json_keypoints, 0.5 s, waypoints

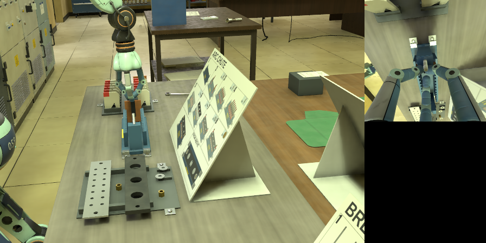R 450 82 103, 4 -4 -100, 80 -60 6, 11, tips 0 -11 145, 9 2 142, -15 12 146. Base. Camera 448 -1238 530, 12 92 -37, 99 -14 -3
{"arm": {"points": [445.2, 87.3, 223.0, 437.8, 91.2, 102.3, 462.2, 72.9, 104.1], "thumb": [0.0, -11.3, 145.5], "index": [8.7, 2.0, 142.2], "middle": [-15.5, 12.1, 146.1]}, "base": [0.0, 0.0, 0.000]}

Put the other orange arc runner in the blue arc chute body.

{"arm": {"points": [445.1, 87.5, 236.0, 432.0, 95.6, 114.9, 467.8, 68.8, 117.5], "thumb": [0.0, -20.7, 146.1], "index": [17.2, 8.9, 145.8], "middle": [-17.4, 10.5, 145.8]}, "base": [-0.7, 0.0, 0.000]}
